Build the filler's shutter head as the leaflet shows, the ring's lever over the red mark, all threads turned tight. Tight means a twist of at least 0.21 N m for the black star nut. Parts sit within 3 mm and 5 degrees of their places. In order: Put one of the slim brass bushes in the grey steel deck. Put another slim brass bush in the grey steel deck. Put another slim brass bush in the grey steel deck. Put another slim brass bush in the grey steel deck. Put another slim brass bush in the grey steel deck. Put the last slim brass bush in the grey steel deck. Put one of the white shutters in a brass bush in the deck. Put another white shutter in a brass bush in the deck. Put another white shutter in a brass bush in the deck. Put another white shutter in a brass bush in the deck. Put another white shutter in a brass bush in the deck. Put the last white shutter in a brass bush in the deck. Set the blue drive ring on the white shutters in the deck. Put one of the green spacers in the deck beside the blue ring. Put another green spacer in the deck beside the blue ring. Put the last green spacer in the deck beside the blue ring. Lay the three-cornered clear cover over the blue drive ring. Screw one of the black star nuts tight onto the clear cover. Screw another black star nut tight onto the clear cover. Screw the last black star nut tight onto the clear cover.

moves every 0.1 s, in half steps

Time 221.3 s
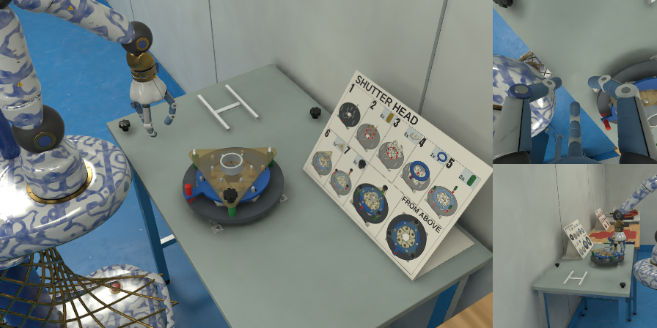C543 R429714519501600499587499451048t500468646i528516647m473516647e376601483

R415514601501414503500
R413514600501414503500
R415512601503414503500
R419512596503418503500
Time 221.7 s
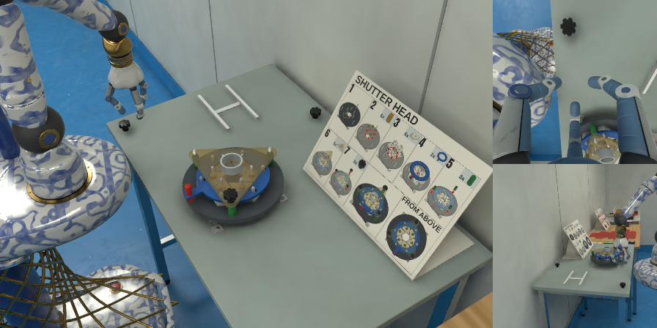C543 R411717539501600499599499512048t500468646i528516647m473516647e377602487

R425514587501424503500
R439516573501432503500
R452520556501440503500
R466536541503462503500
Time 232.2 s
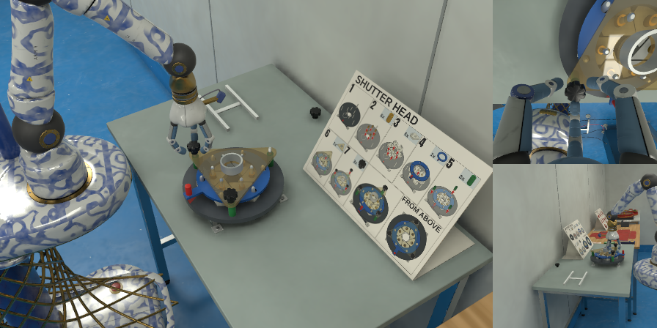C543 R456719501500600501499501400042t500471647i526514647m475515647e394605494

R500500500500382500500
R500500500500382500500
R500498500498384499500
R500500500498384499500
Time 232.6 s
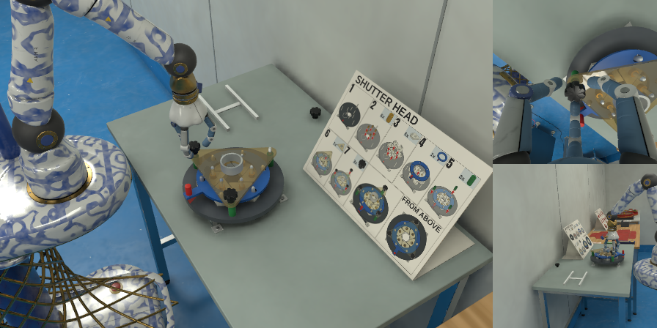C543 R456719501500600500582500442046t500469647i527515647m473516647e395605492

R500500500500384500500
R500500500500384500500
R500500500500384500500
R500500500500384500500
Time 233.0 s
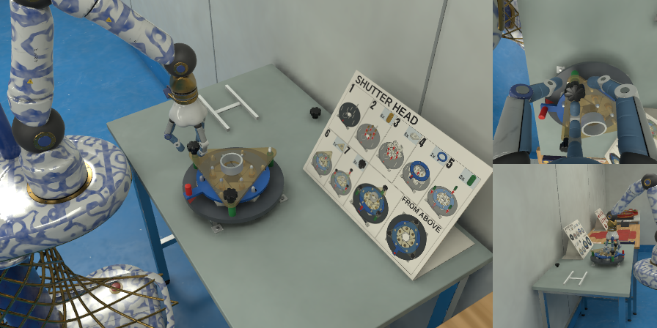C543 R456719501500600500597500524046t500469647i527515647m473516647e395604490

R500498500500384500500
R500498500498384499500
R500500500499384497500
R500500500500382500500
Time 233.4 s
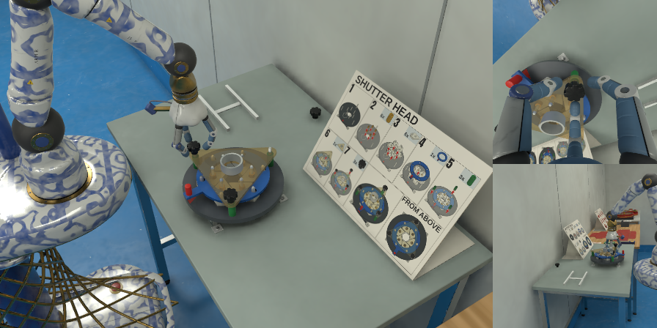C543 R456719501500600500546500589046t500469647i527515647m473516647e395604489

R501500498500382500500
R501500498500384500500
R500500500498384499500t500503500i497499500m503498500
R500498500498384499500t500505500i495498500m505497500
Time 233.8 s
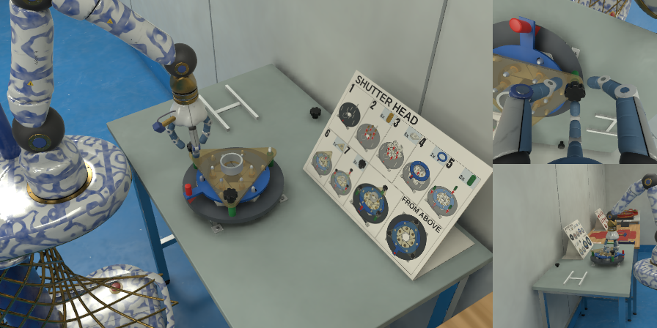C543 R456719501500600500462500593045t500470647i527515647m474515647e396604488

R500498500500384500500t500505500m505497500
R500500500500384500500t500505500i495497500m505497500
R500500500500392500500t500505500i495497500m505497500e497500501
R498500499500432500500t500505500i495497500m505497500
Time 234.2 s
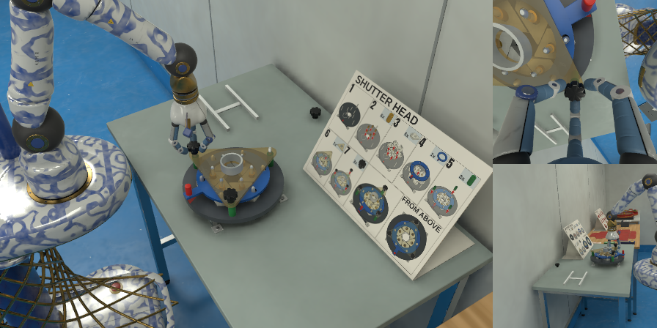C543 R456719501499600500406499534031t500476647i521512647m480512647e396605487

R498500499501474498500t500500499i495497500m501499500
Rt500503498i496498498m505498498
R500500500500500500500t500508497i492495496m511496495
Rt500512495i488492493m516493492
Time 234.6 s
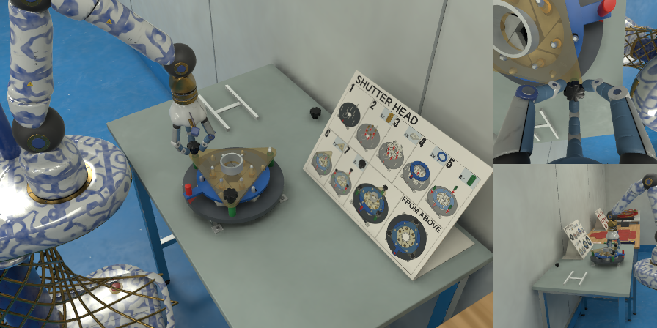C543 R456719501500600500403500523029t500477646i519511647m480510647e395604487

R500498500500508500500t500512495i487492493
R500498500500550500500t500511496
R500498500500594500500
R500498500500616500500
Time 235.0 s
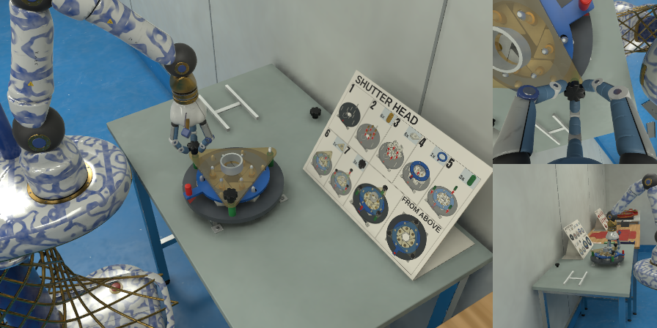C543 R456719501500600500417500555027t500478646i519511647m481511646e396605488

R498498499500620500500i487492493m514492493
R498498499502622501500
R498498499502622501500
R498498499500622500500
